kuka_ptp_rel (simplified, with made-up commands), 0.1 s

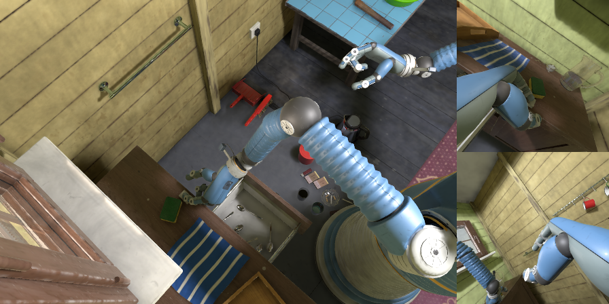R joints 94 43 44 104 86 -51 -120, 647 -29 1066, -4 99 -16, 90 11 43, 43, tips 27 27 198, 27 122 200, 11 70 120, -18 65 106. L joints 105 9 -12 93 86 46 64, 639 719 841, 60 58 -55, 76 -62 18, 29, tips 26 -36 198, 27 -111 200, 11 -70 120, -19 -65 107. Torso joints 324. Camera 155 736 2270, 35 -15 -93, -49 -87 -4

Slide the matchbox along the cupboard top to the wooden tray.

L: PTP_REL {A1 0.05, A2 -0.79, A3 -0.11, A4 3.10, A5 -1.95, A6 0.53, A7 4.17}
L: GRIP(30.3)
